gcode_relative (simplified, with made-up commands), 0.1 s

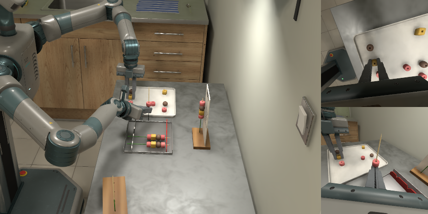R 638 -28 60, 54 72 -44, 80 -60 0, 2. L 543 162 19, -1 0 -100, 99 -12 -1, 18. Base. Camera 695 -1573 1005, 0 86 -51, 100 2 3

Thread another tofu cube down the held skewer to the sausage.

T1 G91 G1 X0.0 Y0.0 Z0.0 A0.0 B0.0 C0.0 S0.0
T2 G91 G1 X3.1 Y-5.6 Z17.5 A-0.1 B-0.2 C-1.9 S17.9
